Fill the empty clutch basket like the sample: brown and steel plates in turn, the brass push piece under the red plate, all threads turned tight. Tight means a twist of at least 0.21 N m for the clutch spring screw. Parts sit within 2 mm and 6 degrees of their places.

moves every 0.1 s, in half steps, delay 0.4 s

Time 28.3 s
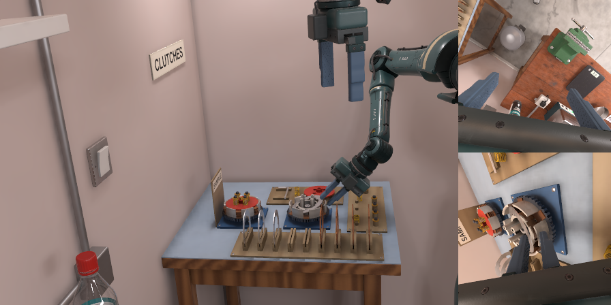C518 R554669626431571515569571485018e612579668 L541551465500600500519500402110e612516449

R504506499
R507504499
R510500499
R510496499
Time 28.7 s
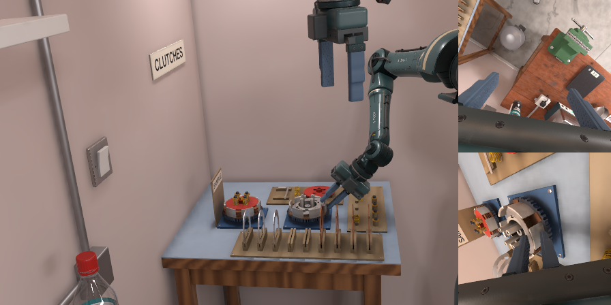C518 R554671626431570516569571485018e611580668 L541551465500600500519500402110e612516449

R507492499
R504492499
hold
R500498500
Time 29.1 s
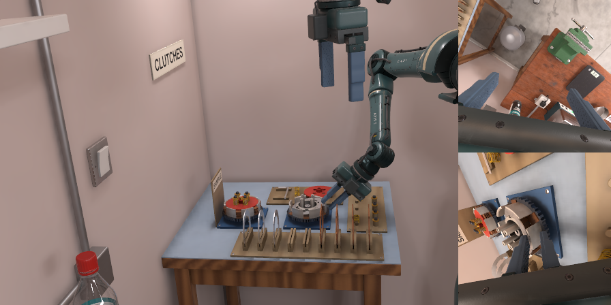C518 R556671625431570516569571485018e611580668 L541551465500600500519500402110e612516449

hold
hold
hold
hold
